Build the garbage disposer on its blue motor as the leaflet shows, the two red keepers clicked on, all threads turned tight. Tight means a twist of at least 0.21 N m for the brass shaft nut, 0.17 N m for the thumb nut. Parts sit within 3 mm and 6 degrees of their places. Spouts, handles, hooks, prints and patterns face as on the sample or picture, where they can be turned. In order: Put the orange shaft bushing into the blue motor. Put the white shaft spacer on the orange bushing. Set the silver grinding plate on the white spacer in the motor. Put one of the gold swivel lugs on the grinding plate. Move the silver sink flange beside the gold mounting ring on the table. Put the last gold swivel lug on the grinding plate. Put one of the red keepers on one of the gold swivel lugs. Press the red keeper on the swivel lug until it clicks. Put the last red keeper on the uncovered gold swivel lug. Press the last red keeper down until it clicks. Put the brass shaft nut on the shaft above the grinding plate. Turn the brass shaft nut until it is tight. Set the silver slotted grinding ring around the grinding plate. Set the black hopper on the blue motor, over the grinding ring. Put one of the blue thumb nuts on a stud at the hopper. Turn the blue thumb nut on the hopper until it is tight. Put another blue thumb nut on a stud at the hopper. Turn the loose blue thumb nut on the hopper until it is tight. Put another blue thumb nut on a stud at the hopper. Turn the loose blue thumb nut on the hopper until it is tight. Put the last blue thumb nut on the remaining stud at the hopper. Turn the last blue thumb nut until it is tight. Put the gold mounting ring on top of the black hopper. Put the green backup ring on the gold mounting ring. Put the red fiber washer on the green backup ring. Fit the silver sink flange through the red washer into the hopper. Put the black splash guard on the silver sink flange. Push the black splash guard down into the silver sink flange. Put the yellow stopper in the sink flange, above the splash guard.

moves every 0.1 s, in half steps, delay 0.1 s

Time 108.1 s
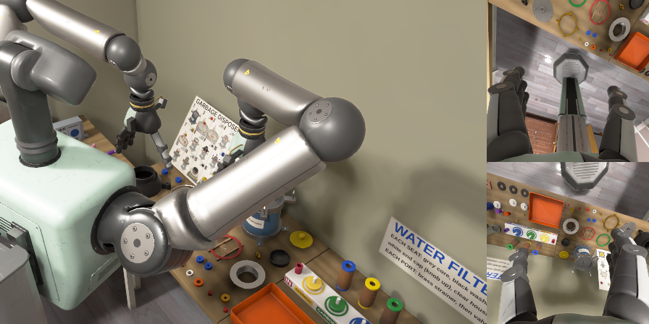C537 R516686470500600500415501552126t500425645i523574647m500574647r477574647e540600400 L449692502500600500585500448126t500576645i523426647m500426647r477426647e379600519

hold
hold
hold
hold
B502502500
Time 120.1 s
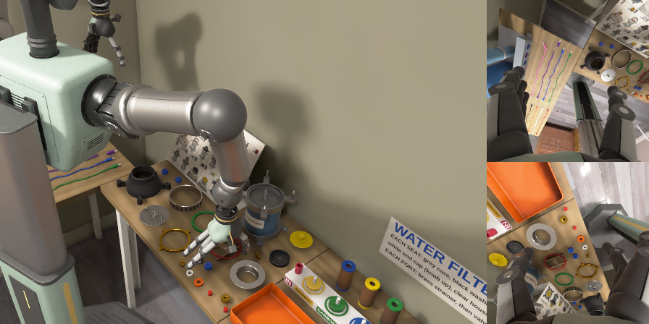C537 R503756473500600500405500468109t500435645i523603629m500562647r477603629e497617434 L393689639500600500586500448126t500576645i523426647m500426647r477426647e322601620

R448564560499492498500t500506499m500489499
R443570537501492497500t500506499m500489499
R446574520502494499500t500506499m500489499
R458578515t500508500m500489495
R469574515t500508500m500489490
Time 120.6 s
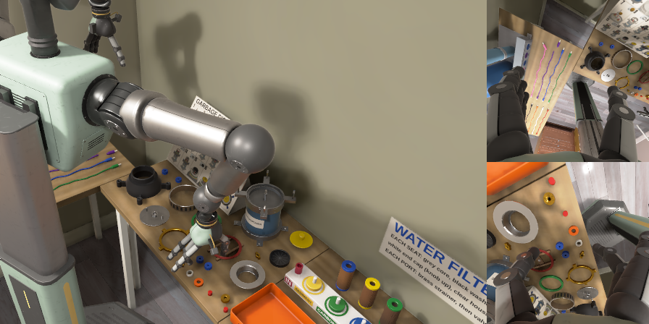C537 R490775485500600500408500462084t500445645i523603629m500546646r477603629e512640441 L393689639500600500586500448126t500576645i523426647m500426647r477426647e322601620

R485554510t500509500m500489487
R496532505t500509497m500490489
R498512501t500509493m500496493
Rt500509490m500497497
Rt500509488m500498499
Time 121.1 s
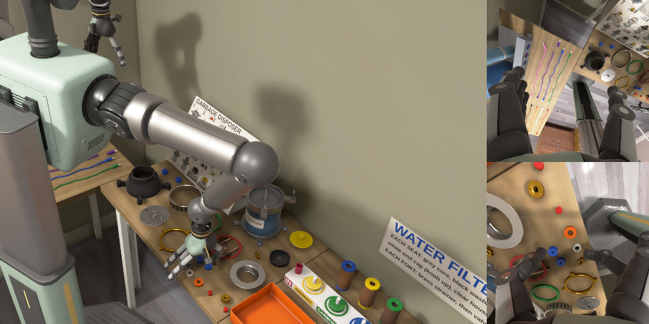C537 R487785487500600500408500462056t500457641i523603629m500531631r477603629e517654446 L393689639500600500586500448126t500576645i523426647m500426647r477426647e322601619

Rt500509489
Rt500507496m500497499
Rt500503503i500496503m500490497r500496503
Rt500497501i500500501m500499500r500500501
Rt500500498m500502501
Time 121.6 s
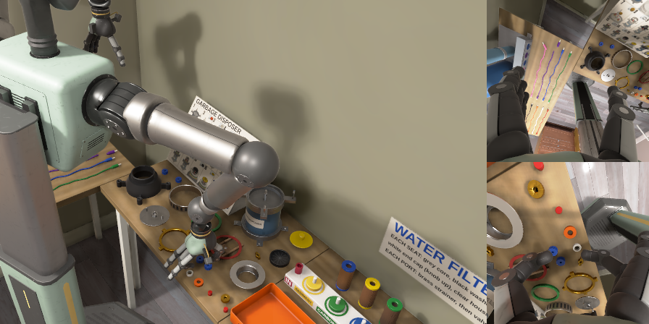C537 R487785487500600500408500462039t500468632i523601630m500524629r477601630e517653446 L393689639500600500586500448126t500576645i523426647m500426647r477426647e322601619

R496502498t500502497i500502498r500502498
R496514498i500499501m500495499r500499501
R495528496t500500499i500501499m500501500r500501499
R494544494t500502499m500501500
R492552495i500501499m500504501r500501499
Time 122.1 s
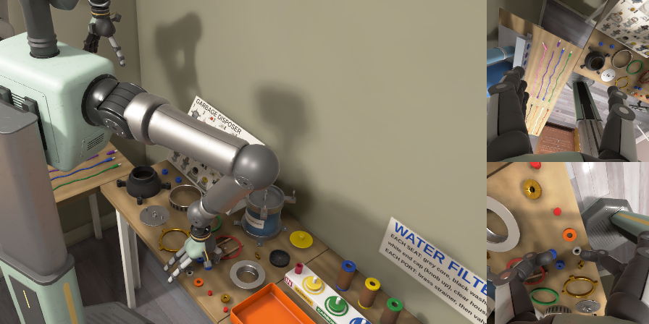C537 R487789486500600500408500462039t500469629i523602630m500526630r477602630e517656447 L393689639500600500586500448126t500576645i523426647m500426647r477426647e322601620

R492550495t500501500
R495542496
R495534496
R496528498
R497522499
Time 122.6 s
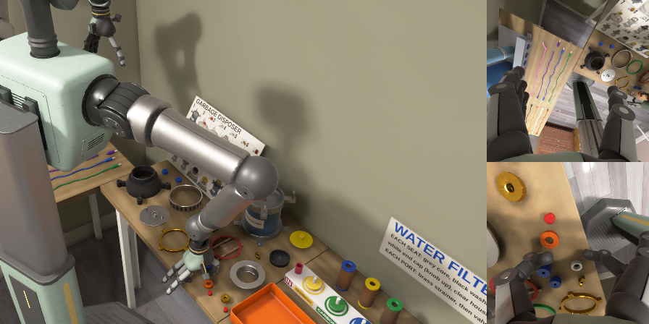C537 R486801485500600500408500462041t500470629i523602629m500529631r477602629e518666451 L393689639500600500586500448126t500576645i523426647m500426647r477426647e322601619

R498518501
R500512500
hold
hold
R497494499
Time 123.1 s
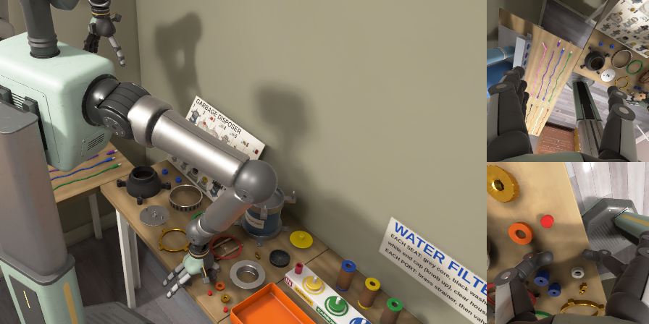C537 R486805486500600500408500461041t500470629i523602629m500529631r477602629e518670452 L393689639500600500586500448126t500576645i523426647m500426647r477426647e322601620

R497480499
R497464499500498500500
R494444499500488500500
R490428499500478500500
R490422499500470500500
